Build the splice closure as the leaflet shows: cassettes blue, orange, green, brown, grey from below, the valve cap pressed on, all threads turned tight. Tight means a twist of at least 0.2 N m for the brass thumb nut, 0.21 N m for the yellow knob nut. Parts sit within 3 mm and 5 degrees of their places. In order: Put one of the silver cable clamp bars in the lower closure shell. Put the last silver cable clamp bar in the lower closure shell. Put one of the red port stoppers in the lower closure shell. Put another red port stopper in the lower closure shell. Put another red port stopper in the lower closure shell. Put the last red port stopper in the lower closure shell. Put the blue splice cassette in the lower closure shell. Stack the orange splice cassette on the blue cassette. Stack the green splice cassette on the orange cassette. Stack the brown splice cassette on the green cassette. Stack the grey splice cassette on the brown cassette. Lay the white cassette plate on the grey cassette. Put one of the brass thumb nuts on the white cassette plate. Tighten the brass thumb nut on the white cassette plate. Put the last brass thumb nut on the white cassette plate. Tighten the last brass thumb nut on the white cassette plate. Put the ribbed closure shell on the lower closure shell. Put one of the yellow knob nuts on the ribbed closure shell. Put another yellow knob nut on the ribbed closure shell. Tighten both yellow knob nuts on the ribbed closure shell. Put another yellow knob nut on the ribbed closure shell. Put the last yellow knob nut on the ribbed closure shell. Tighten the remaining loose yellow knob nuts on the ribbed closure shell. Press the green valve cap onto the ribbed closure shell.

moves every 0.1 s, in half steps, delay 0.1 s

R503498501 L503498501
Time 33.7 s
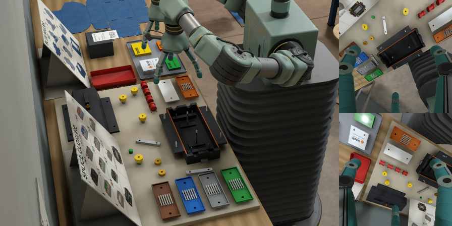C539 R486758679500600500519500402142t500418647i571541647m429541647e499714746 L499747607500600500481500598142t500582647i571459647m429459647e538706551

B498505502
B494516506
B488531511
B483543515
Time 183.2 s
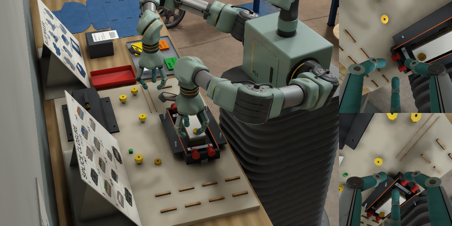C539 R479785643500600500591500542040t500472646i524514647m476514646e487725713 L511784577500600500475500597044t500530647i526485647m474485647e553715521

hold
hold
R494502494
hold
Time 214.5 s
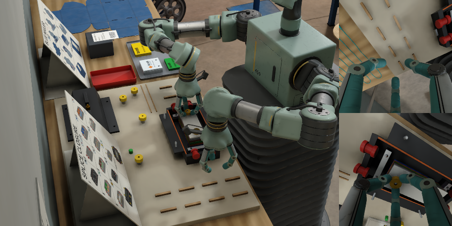C539 R510803624500600500521500402019t500483646i515508646m485509645e479755685 L528784536500600500475500597044t500530647i526485647m474485647e588718498

hold
Rt500506497i492496496m507497497
Rt500502499i497498499m502499499
Rt500499500i501500500m499500500
Rt500498500i502501500m498501500
Rt500497500i503502500m497502500
Rt500497500i503502500
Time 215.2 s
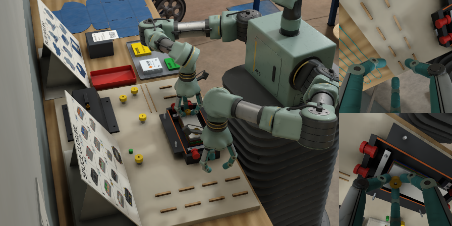C539 R510803623500600500521500402024t500480646i517509646m482510646e479755685 L528784535500600500475500597044t500530647i526485647m474485647e588718498

hold
R501498502t500497500i502501500m498501500
R501498502500494500500i502501500
R501498502501454502500i501501500
R501498502501408502500m499501501
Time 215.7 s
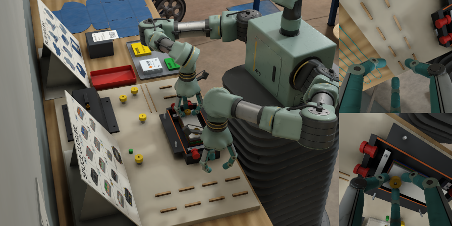C539 R510803623500600500523500403031t500476646i520511646m480512646e478754685 L528784535500600500475500597044t500530647i526485647m474485647e588718498

R503496501500374500500
R503496501500364500500
R503498503500362500500i501501500
R501498504500362500500
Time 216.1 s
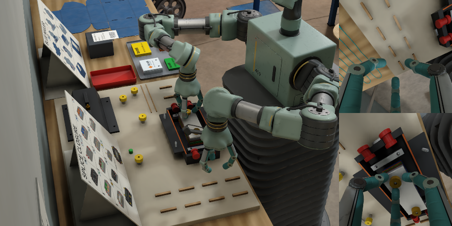C539 R510802623500600500583500445032t500476646i521512646m479513647e478746686 L528784535500600500475500597044t500530647i526485647m474485647e588718498

R501498502500364500500
R501496502500364500500
R501498502500362500500
R503498501500362500500
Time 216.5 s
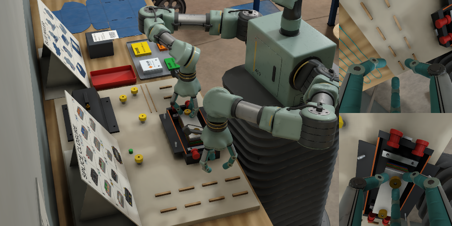C539 R510802624500600500597500526033t500476646i521512646m479513647e479739686 L528784535500600500475500597044t500530647i526485647m474485647e588718498

R503498501500362500500e504460499
R503496501500362500500
R501498502500362500500
R501498502500362500500
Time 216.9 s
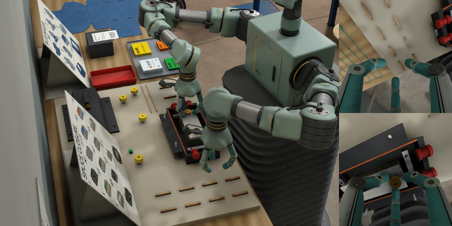C539 R510802623500600500543500590033t500476646i521512646m479512647e479732685 L528784535500600500475500597044t500530647i526485647m474485647e588718498

R501498502500364500500
R501496502500362500500
R503498501500362500500
R503498501500362500500
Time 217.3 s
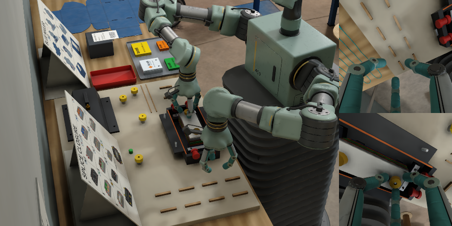C539 R510803624500600500471500596033t500476646i521512646m479512647e480728685 L528784535500600500475500597044t500530647i526485647m474485647e588718498

R503498503500362500500
R501498504500362500500
R501496502500362500500
R501498502500364500500t500503500i497498500m504497500
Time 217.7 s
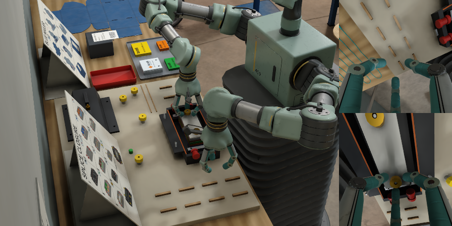C539 R510802624500600500409500541033t500476646i521512646m479512647e481723684 L528784535500600500475500597044t500530647i526485647m474485647e588718498

R503498501500364500500t500504500
R503498501500362500500i496498501m504497500
R503498501500362500500t500504501i496498501m504498500
R501498502500378500500t500504500i496498500
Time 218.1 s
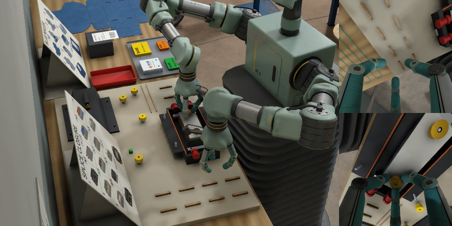C539 R510802624500600500414500449025t500480646i518511647m483510647e483718683 L528784535500600500475500597044t500530647i526485647m474485647e588718498

R501498502500456500500t500501499i497498498m503498498e505488496
R501498502500544500500t500503497i494496496m507496496
R501498502500608500500t500506496i491494494m511495494
R501496502500630500500t500505498i493497497m508496496
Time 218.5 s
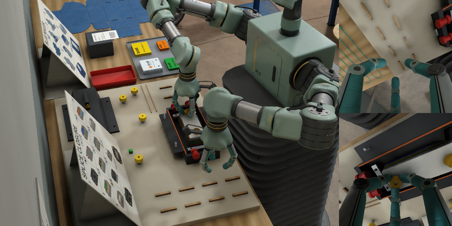C539 R510803624500600500424500435021t500481645i516508646m485509646e483717683 L528785535500600500475500597044t500530647i526485647m474485647e588718499

R503496501500634500500t500505498i492498497m508495496
R503496501500634500500t500506498i491498496m508494496
R503496501500632500500t500507497i489498495m509493495
R501496502500632500500m510492494
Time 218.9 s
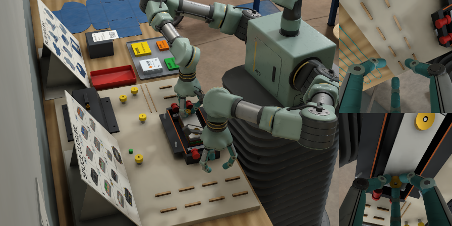C539 R510803623500600500401500511020t500482645i516508646m485509646e482722684 L528784535500600500475500597044t500530647i526485647m474485647e588718499

R501496502500634500500i489497495
R501496502498634501500
R501496504498634501500
R501496504500634500500
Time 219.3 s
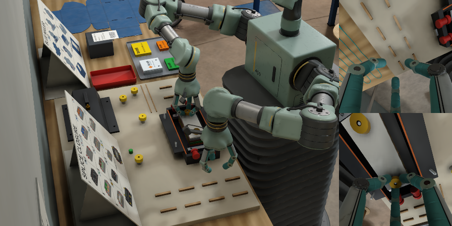C539 R510803623500600500441500581019t500482645i516508645m485508646e480727685 L528784535500600500475500597044t500530647i526485647m474485647e588718499

R503496501500634500500
R503496501500634500500e496524499
R503496501500632500500
R503496501500632500500i489498495
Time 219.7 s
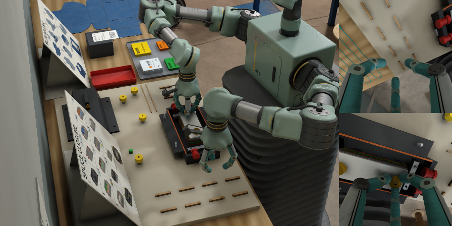C539 R510803623500600500509500600019t500482645i516508645m485508646e480731686 L528784535500600500475500597044t500530647i526485647m474485647e588718499

R503496501500634500500
R501496502500634500500
R503496501500634500500
R503496501500634500500
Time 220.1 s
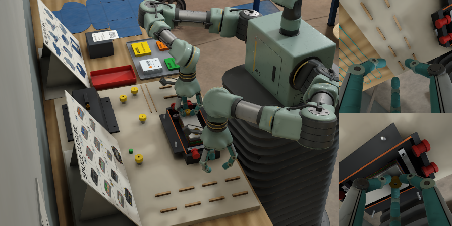C539 R510803623500600500585500552019t500482645i515508645m485508646e479739686 L528784535500600500475500597044t500530647i526485647m474485647e588718498

R503496501500634500500
R503496501500634500500
R503496501500632500500
R503494501500632500500
